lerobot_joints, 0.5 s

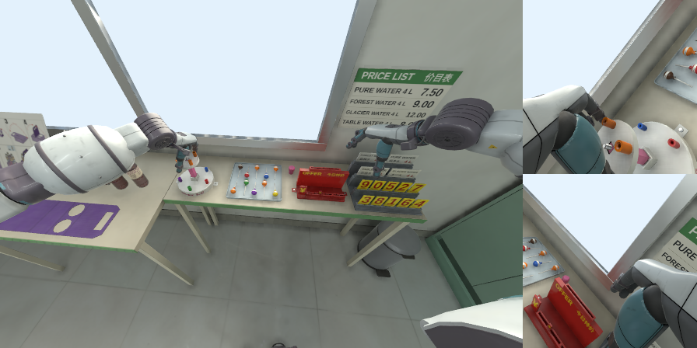R joints 61 95 -51 127 -117 44 -143, 569 -438 265, 10 2 -99, 98 15 10, 119, tips 21 -14 152, 30 130 154, 6 130 154. L joints 87 50 -77 104 44 -63 30, 779 219 163, 11 24 -96, -91 41 0, 74, tips 22 6 153, 21 -122 155, 9 -54 89. Torso joints 509. Base. Camera 174 -12 678, 67 -10 -74, -15 -99 0
{"right_j1.pos": 61.3, "right_j2.pos": 95.2, "right_j3.pos": -51.0, "right_j4.pos": 127.3, "right_j5.pos": -116.8, "right_j6.pos": 43.7, "right_j7.pos": -142.5, "right_grip.pos": 100, "right_thumb_x.pos": 21.3, "right_thumb_y.pos": -13.6, "right_thumb_z.pos": 151.9, "right_index_x.pos": 29.9, "right_index_y.pos": 129.6, "right_index_z.pos": 153.6, "right_middle_x.pos": 5.8, "right_middle_y.pos": 130.3, "right_middle_z.pos": 154.5, "left_j1.pos": 86.6, "left_j2.pos": 50.3, "left_j3.pos": -76.9, "left_j4.pos": 103.6, "left_j5.pos": 43.9, "left_j6.pos": -63.3, "left_j7.pos": 30.1, "left_grip.pos": 62, "left_thumb_x.pos": 21.5, "left_thumb_y.pos": 6.4, "left_thumb_z.pos": 153.2, "left_index_x.pos": 21.5, "left_index_y.pos": -122.3, "left_index_z.pos": 154.6, "left_middle_x.pos": 8.9, "left_middle_y.pos": -53.6, "left_middle_z.pos": 89.3, "t1.pos": 508.8, "forward.pos": 0.0, "left.pos": 0.0, "turn_left.pos": 0.0}

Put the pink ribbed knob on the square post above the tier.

{"right_j1.pos": 61.4, "right_j2.pos": 95.2, "right_j3.pos": -50.9, "right_j4.pos": 127.3, "right_j5.pos": -116.7, "right_j6.pos": 43.8, "right_j7.pos": -142.5, "right_grip.pos": 100, "right_thumb_x.pos": 21.2, "right_thumb_y.pos": -13.5, "right_thumb_z.pos": 151.9, "right_index_x.pos": 30.0, "right_index_y.pos": 129.5, "right_index_z.pos": 153.6, "right_middle_x.pos": 5.7, "right_middle_y.pos": 130.2, "right_middle_z.pos": 154.5, "left_j1.pos": 91.6, "left_j2.pos": 51.1, "left_j3.pos": -75.9, "left_j4.pos": 105.5, "left_j5.pos": 48.8, "left_j6.pos": -67.2, "left_j7.pos": 28.7, "left_grip.pos": 62, "left_thumb_x.pos": 21.5, "left_thumb_y.pos": 6.5, "left_thumb_z.pos": 153.1, "left_index_x.pos": 21.5, "left_index_y.pos": -122.2, "left_index_z.pos": 154.7, "left_middle_x.pos": 8.9, "left_middle_y.pos": -54.3, "left_middle_z.pos": 92.3, "t1.pos": 508.0, "forward.pos": 0.0, "left.pos": 0.0, "turn_left.pos": 0.0}
